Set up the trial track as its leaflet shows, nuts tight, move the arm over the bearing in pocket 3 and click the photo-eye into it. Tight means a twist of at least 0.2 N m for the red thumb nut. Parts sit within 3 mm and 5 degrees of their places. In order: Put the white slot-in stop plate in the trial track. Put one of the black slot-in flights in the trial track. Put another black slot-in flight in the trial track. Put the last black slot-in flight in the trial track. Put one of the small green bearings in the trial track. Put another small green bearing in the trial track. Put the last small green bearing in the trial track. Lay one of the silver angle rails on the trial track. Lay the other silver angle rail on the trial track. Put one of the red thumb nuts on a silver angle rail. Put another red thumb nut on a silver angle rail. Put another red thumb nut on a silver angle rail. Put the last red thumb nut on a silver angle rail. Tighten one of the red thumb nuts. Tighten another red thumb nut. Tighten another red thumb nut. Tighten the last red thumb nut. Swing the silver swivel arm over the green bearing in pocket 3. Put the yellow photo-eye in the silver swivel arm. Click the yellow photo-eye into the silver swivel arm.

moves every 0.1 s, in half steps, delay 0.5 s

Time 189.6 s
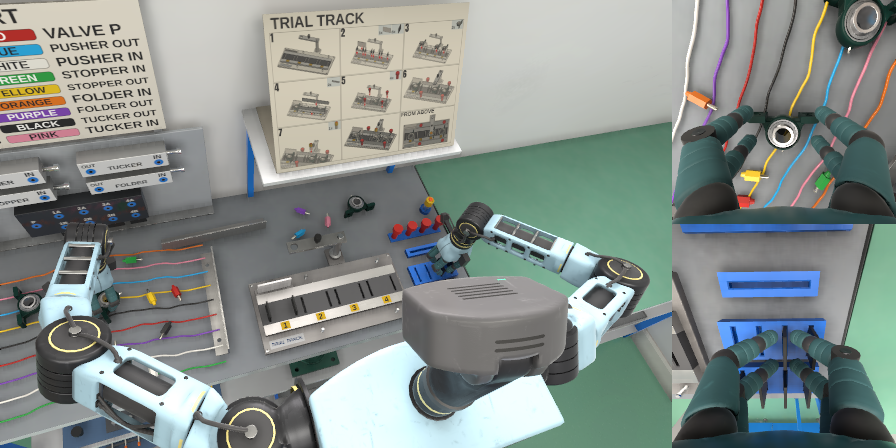C557 R614768389500600500595500531012t519486631i519514631m481514631r481486631e668687340 L405764350484598487436500577063t519540631i519460631m481460631r481540631e437676292

Rt500505500i500496500m500495500r500504500
Rt500505500i500496500m500495500r500504500
Rt500505500i500496500m500495500r500504500
Rt500500499i500501500m500500499r500504500
Rt500506497i500492497m500491496r500507497
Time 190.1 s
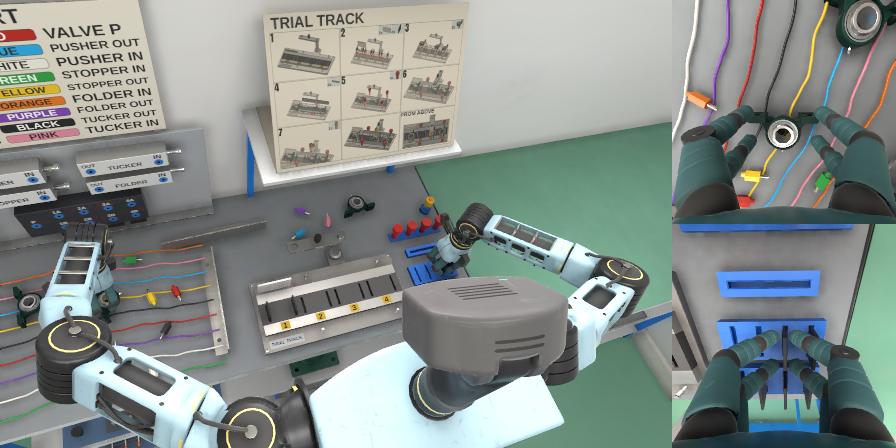C557 R615768389500600500595500531006t519490631i519511631m481511631r481488631e668687340 L405764350484598487436500577063t519540631i519460631m481460631r481540631e437676292

Rt500516491i500476487m500475486r500522487
Rt500525484i500464474m500463473r500534475
Rt500527482i500462470m500461469r500536471
R499492498t500526483
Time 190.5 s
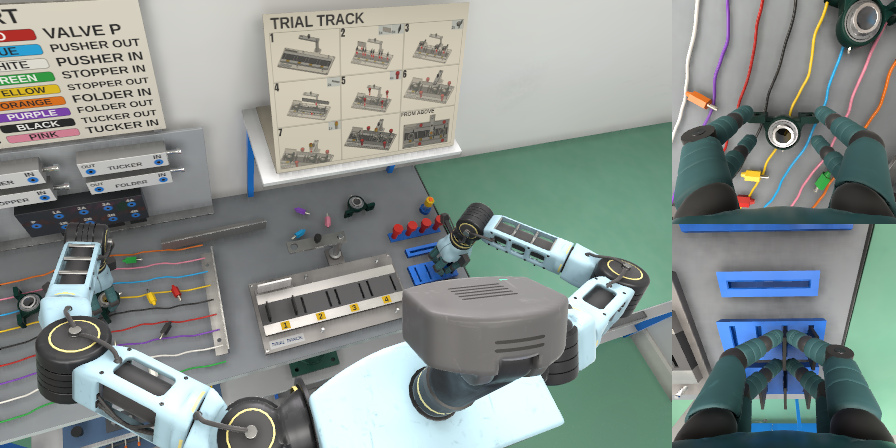C557 R615768389500600500595500531002t519492632i519510631m481509632r481491631e668687340 L405764349484598487436500577063t519540631i519460631m481460631r481540631e437676292

R499478498
R485466492
R456462483
R423468471
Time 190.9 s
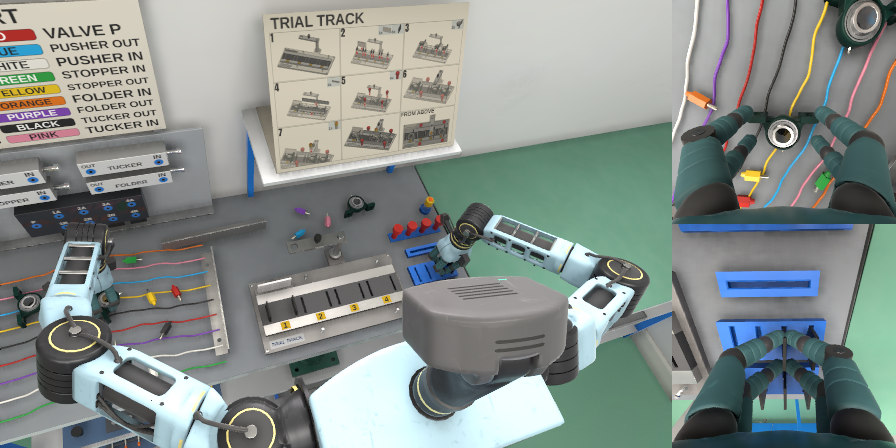C557 R615768389500600500595500531000t519494630i519508630m481507631r481494630e668687340 L405764350484598487436500577063t519540631i519460631m481460631r481540631e437676292

R392480462
R375490455
R368498451
R365498450
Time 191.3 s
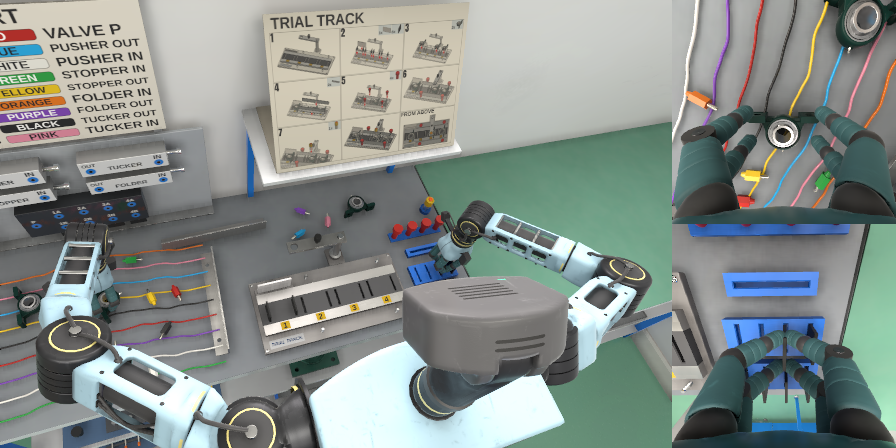C557 R611763388500600500595500531000t519495630i519508630m481507631r481493630e668686340 L405764349484598487436500577063t519540631i519460631m481460631r481540631e437676292

R363498449
R363498449
R363500449
R365500450
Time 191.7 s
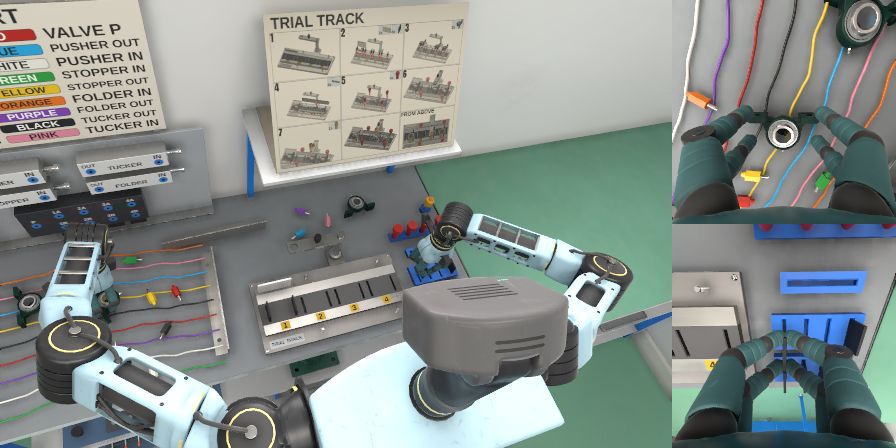C557 R594762382500600500595500531000t519495630i519508630m481507631r481493630e661693346 L405764350484598487436500577063t519540631i519460631m481460631r481540631e437676292

R365500450
R365500448
R365498448
R365498450
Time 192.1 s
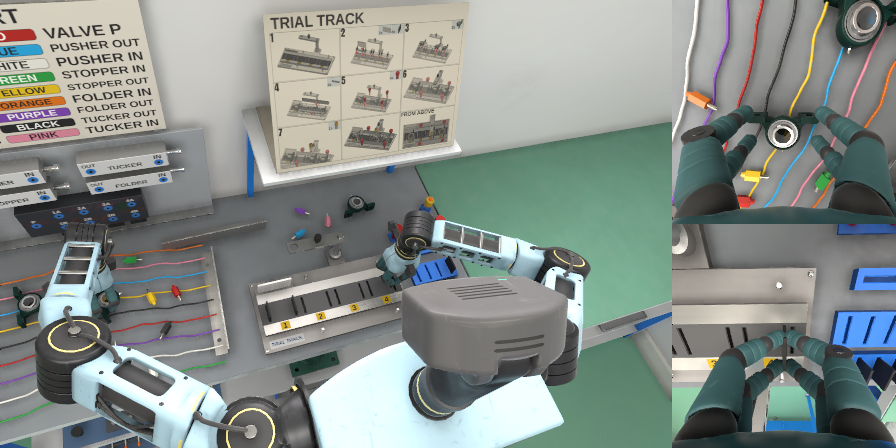C557 R572762374500600500595500531000t519495630i519508630m481507631r481493630e646703353 L405764350484598487436500577063t519540631i519460631m481460631r481540631e437676292

R367498449
R379498454
R398498460
R427498472
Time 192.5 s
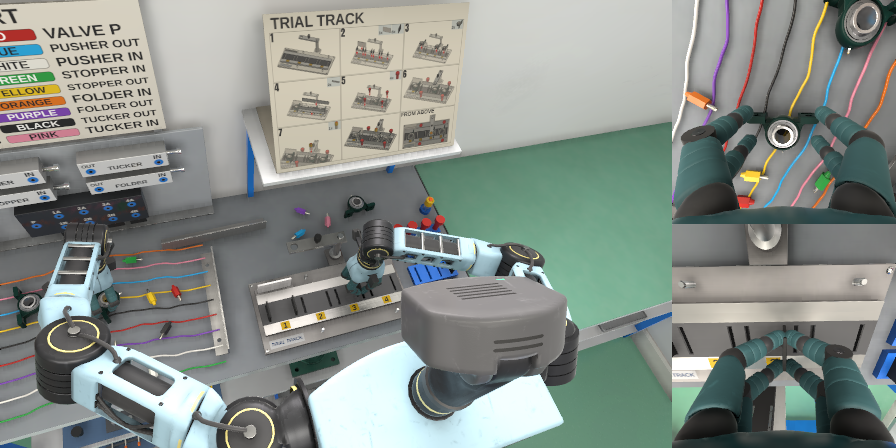C557 R547762365500600500595500531000t519495630i519508630m481507631r481494630e626709358 L405764350484598487436500577063t519540631i519460631m481460631r481540631e437676292

Rt500525484
R485500492
hold
hold
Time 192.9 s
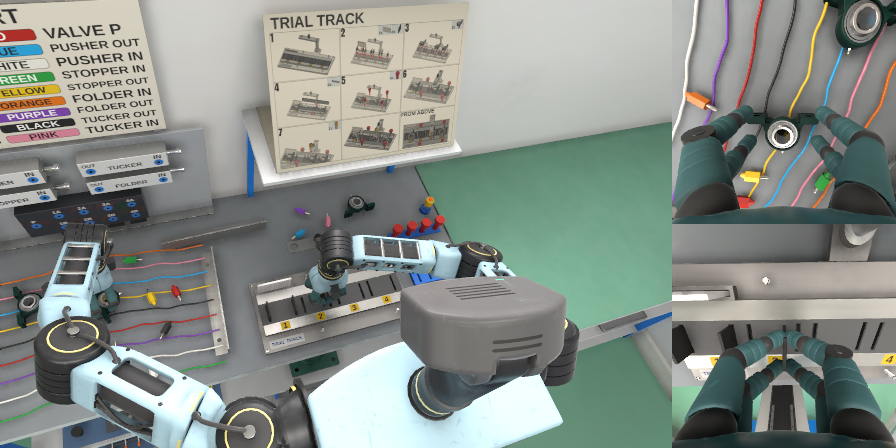C557 R530762358501600499595500531000t519495630i519508630m481507631r481494630e606711358 L405764349484598487436500577063t519540631i519460631m481460631r481540631e437676291

hold
hold
hold
hold
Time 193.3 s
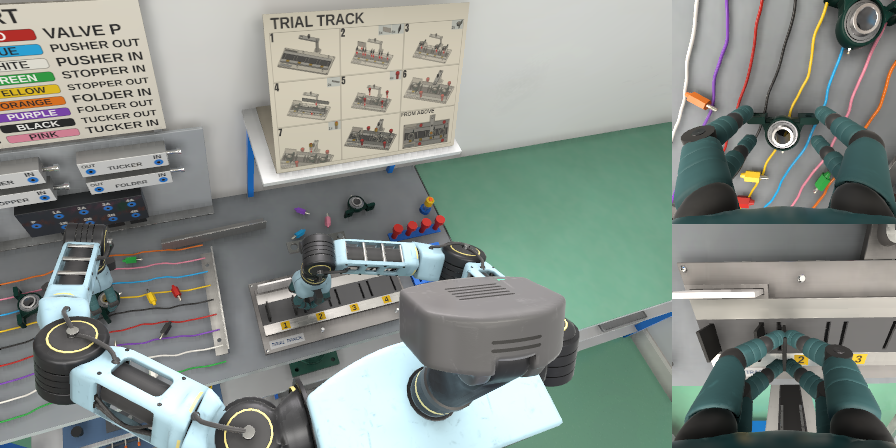C557 R524762356500600500595500531000t519495630i519508630m481507631r481494630e601711357 L405764350484598487436500577063t519540631i519460631m481460631r481540631e437676292

R504498501
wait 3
R497500497501496497500
R490504495503494495500
R490506495
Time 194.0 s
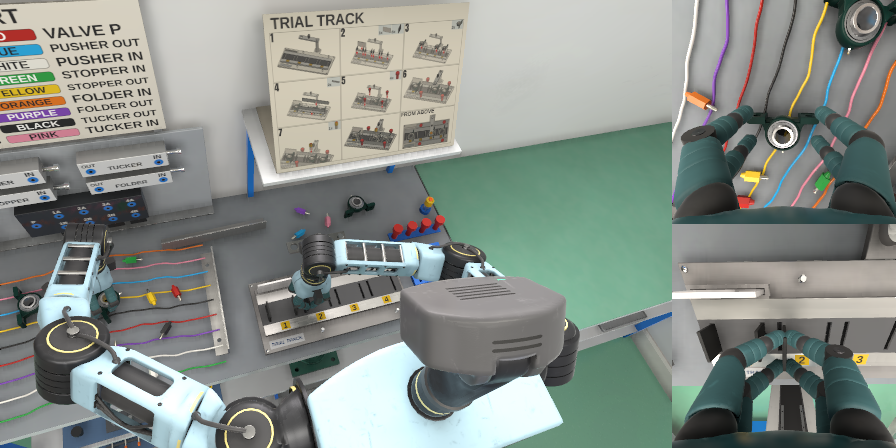C557 R524762357500600500595500531000t519495630i519508630m481507631r481494630e602711357 L405764349484598487436500577063t519540631i519460631m481460631r481540631e437676292

R494508496
R499510498
R502512499
R504514499t500524485i500462469r500536471
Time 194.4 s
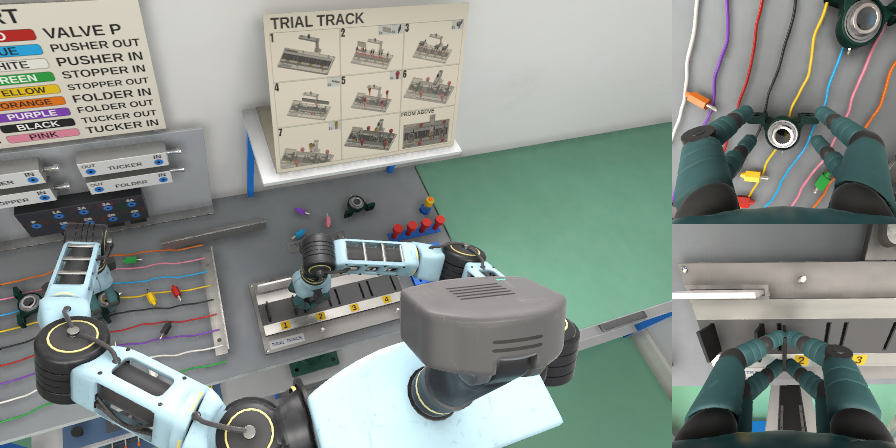C557 R524762357501600500595499532000t519495630i519508630m481507631r481494630e600711357 L405764349484598487436500577063t519540631i519460631m481460631r481540631e437676292

R504514499
R502514499
hold
hold
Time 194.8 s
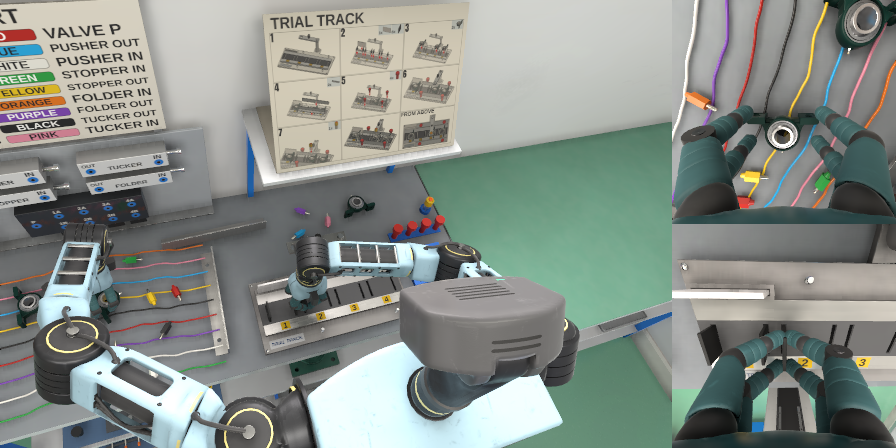C557 R523764356502600501594498533000t519495630i519508630m481507631r481494630e599711357 L405764349484598487436500577063t519540631i519460631m481460631r481540631e437676292

hold
hold
Rt500519490i500469479m500469479r500529480
Rt500507497i500488495m500488495r500511495
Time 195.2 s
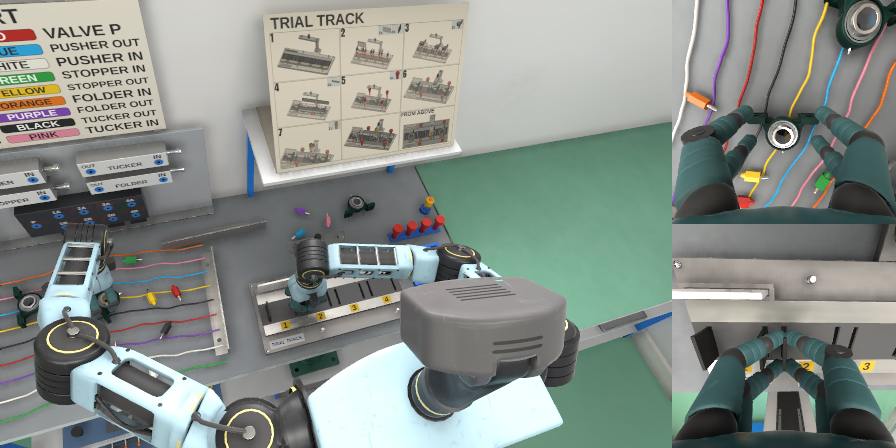C557 R523766356502600501594498533000t519494630i519508630m481507631r481494630e599712356 L405764349484598487436500577063t519540631i519460631m481460631r481540631e437676292

Rt500499500i500501500m500501500r500499500
Rt500497500i500503500m500503500r500497500
Rt500496500i500504500m500504500r500496500
Ri500503499m500503499
Rt500497500r500497500
Rt500497500i500500499r500497500
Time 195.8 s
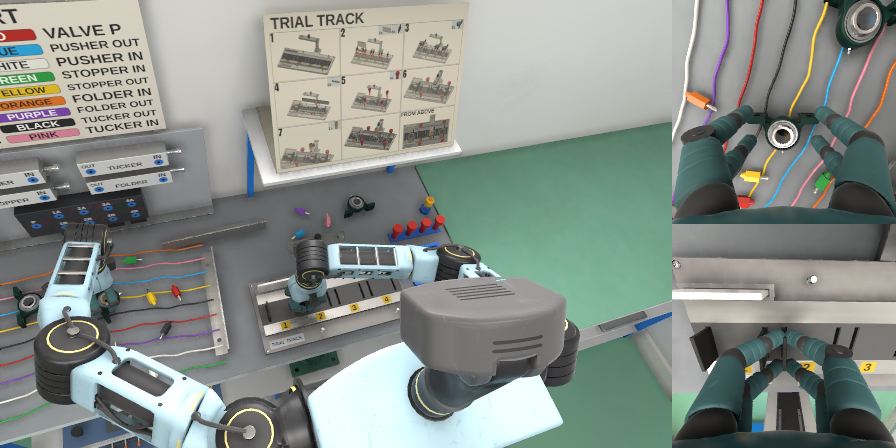C557 R523766356502600501594498533000t519493631i519509631m481508631r481492631e599712356 L405764349484598487436500577063t519540631i519460631m481460631r481540631e437676292

Rt500497500r500496500
Rt500496500
Rt500496501r500496501
hold
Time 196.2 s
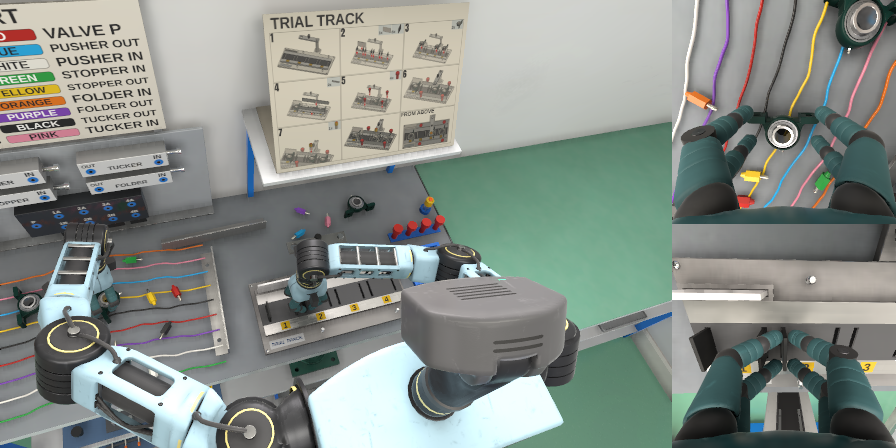C557 R523766356502600501594498533006t519491630i519513630m481512631r481490630e599712356 L405764350484598487436500577063t519540631i519460631m481460631r481540631e437676292

hold
R501484497r500496501
R501464497t500496502
R506432500r500497501
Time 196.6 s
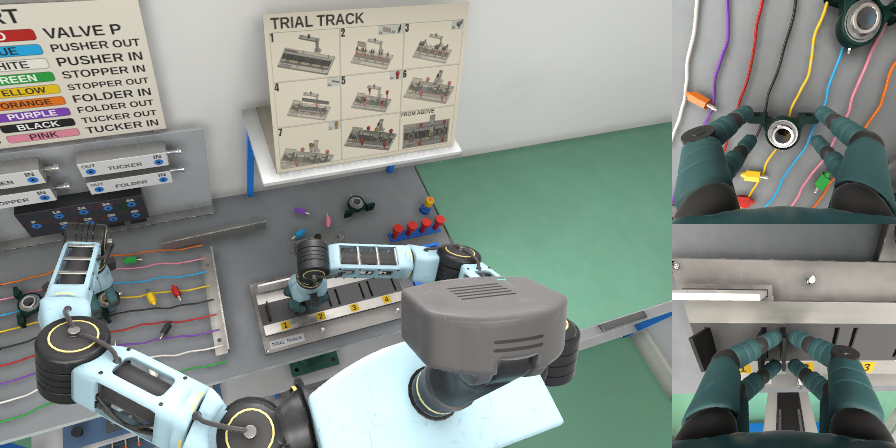C557 R523766356502600501594498533007t519490629i519512630m481512630r481489629e599712356 L405764350484598487436500577063t519540631i519460631m481460631r481540631e437676292

R521410506t500499501i500500501m500501501r500500501
R559424520i500501501e549460534
R600456534
R630486543m500501500
R644504547i500501500
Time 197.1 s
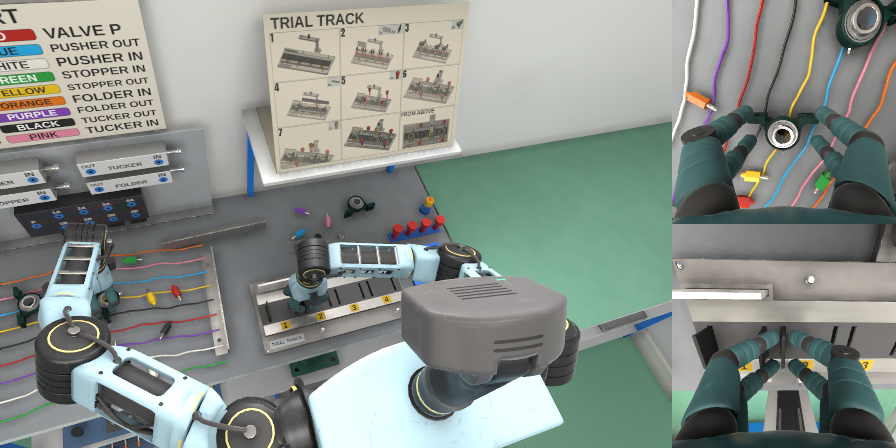C557 R523761356502600501594498533010t519486631i519512630m481512630r481486630e599710357 L405764349484598487436500577063t519540631i519460631m481460631r481540631e437676292

R647512548497502499500
R647514548
R647516548
R647516548
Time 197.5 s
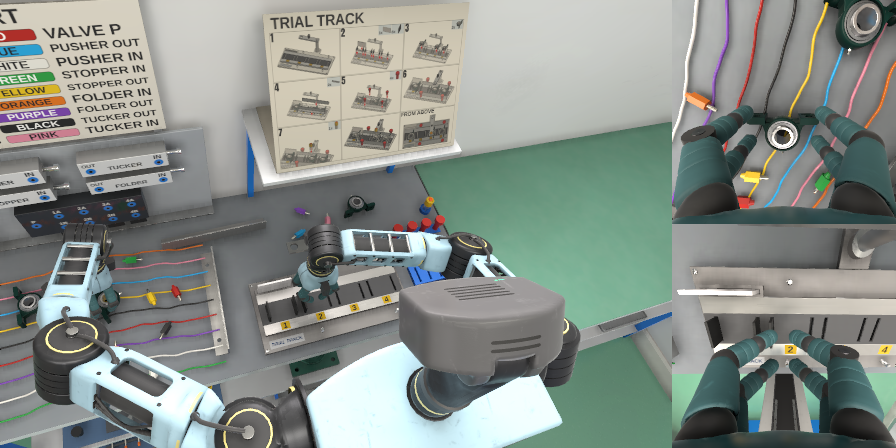C557 R532752360501600501594498533011t519486631i519513631m481513631r481486631e611705362 L405764349484598487436500577063t519540631i519460631m481460631r481540631e437676292

R647516548
R647514548500502500500e614464445
R647514548
R647514548
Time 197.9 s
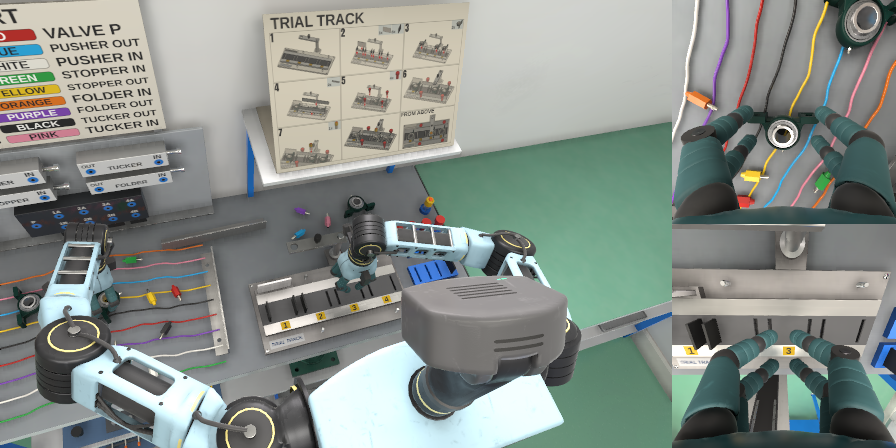C557 R555754368501600501594499533012t519486631i519514631m481514631r481486631e634702360 L405764349484598487436500577063t519540631i519460631m481460631r481540631e437676292

R647514548500500500500
R645514549
R644514547
R640514546500502500500
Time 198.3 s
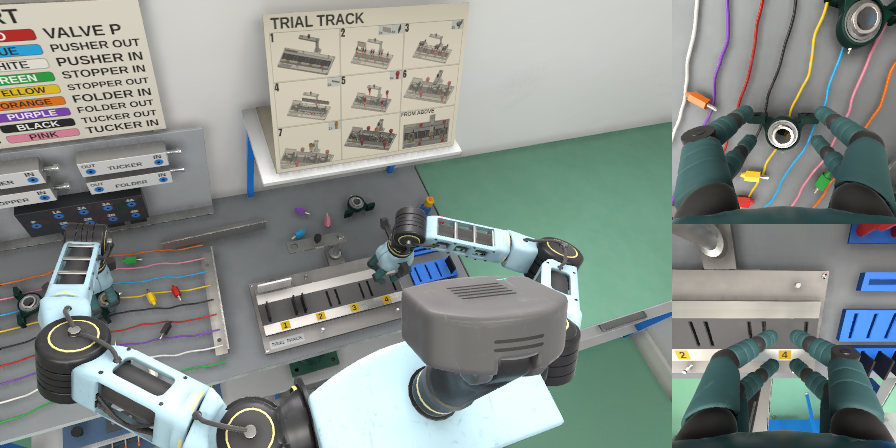C557 R578756376501600500595499532012t519486631i519514631m481514631r481486631e653696352 L405764349484598487436500577063t519540631i519460631m481460631r481540631e437676292

R623510541
R599508532
R564504521
hold
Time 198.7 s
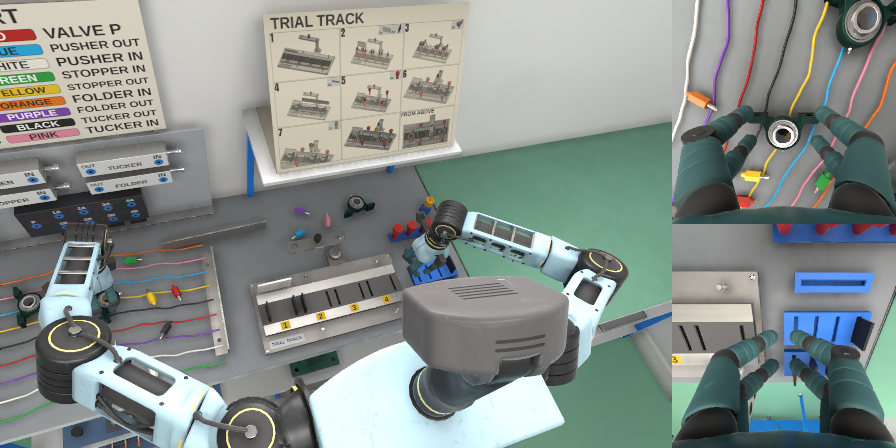C557 R604759385500600500595500532012t519486631i519514631m481514631r481486631e666687343 L405764349484598487436500577063t519540631i519460631m481460631r481540631e437676292

R513500502
R504500499
hold
hold
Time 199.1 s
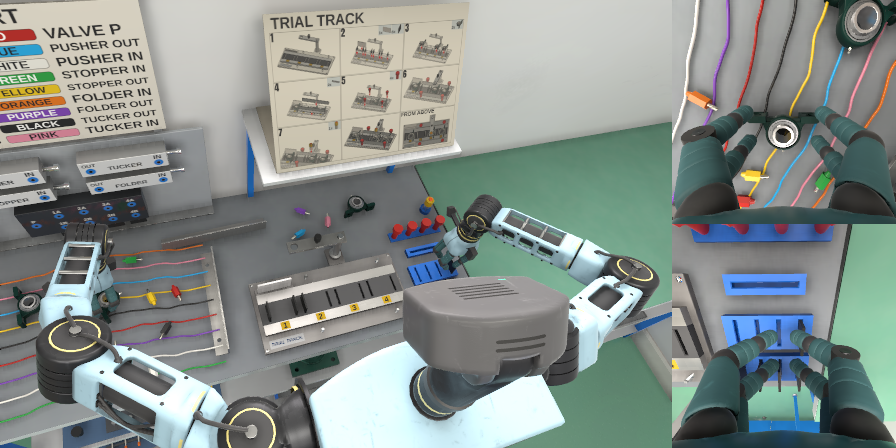C557 R621761392500600500595500531012t519486631i519514631m481514631r481486631e671682338 L405764350484598487436500577063t519540631i519460631m481460631r481540631e437676292

hold
hold
R499500496
hold
